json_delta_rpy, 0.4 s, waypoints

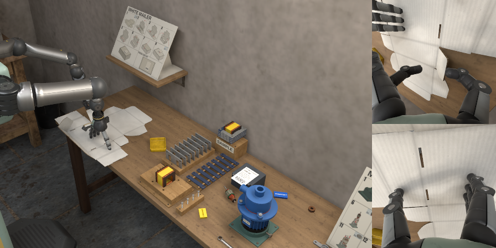R 519 -119 818, 0 0 -100, 4 100 0, 126, tips 0 -76 145, 23 73 147, 0 73 147, -23 73 147. L 610 109 866, -2 -49 -87, 4 87 -49, 43, tips 0 30 125, 23 -103 129, 0 -30 131, -23 -103 129. Base. Camera -365 -1658 2160, 57 58 -58, 72 -70 2

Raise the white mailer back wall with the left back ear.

{"right": {"position": {"x": -0.3, "y": -0.5, "z": -13.8}, "rotation": {"roll": -2.8, "pitch": 0.4, "yaw": 0.3}, "thumb": {"thumb_x": 0.0, "thumb_y": 2.1, "thumb_z": 1.0}, "index": {"index_x": 0.0, "index_y": -2.2, "index_z": 1.8}, "middle": {"middle_x": 0.0, "middle_y": 1.0, "middle_z": -0.7}, "ring": {"ring_x": 0.0, "ring_y": -2.5, "ring_z": 0.9}}, "left": {"position": {"x": 0.9, "y": -56.6, "z": 0.0}, "rotation": {"roll": 11.0, "pitch": -0.3, "yaw": -0.3}, "grip": 0.33, "thumb": {"thumb_x": 0.0, "thumb_y": 0.0, "thumb_z": 4.6}, "index": {"index_x": 0.0, "index_y": 0.4, "index_z": 0.2}, "middle": {"middle_x": 0.0, "middle_y": -0.3, "middle_z": 0.1}, "ring": {"ring_x": 0.0, "ring_y": 0.3, "ring_z": 0.5}}, "base": {"forward": 0.0, "left": -0.4, "turn_left": 0.0}}
